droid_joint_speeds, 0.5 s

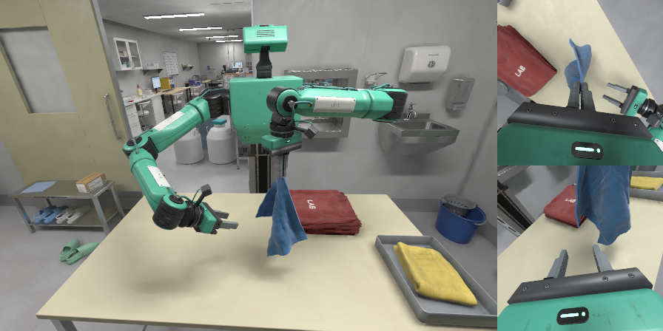R joints 66 42 -78 76 -49 85 -95, 580 -168 208, -46 70 -54, 85 53 -3, 50. L joints 95 17 -85 91 94 -96 -73, 583 -3 373, 0 -1 -100, 53 -85 1, 4. Torso joints 746. Base. Camera 1180 -108 679, -91 1 -42, 3 100 -4

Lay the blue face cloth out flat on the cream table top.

[0.00, -0.12, 0.01, -0.15, 0.03, 0.12, -0.11, 0.55, -0.01, 0.00, 0.01, 0.00, 0.00, 0.00, -0.23, 0.94, 0.000, 0.000, 0.000, 0.000]
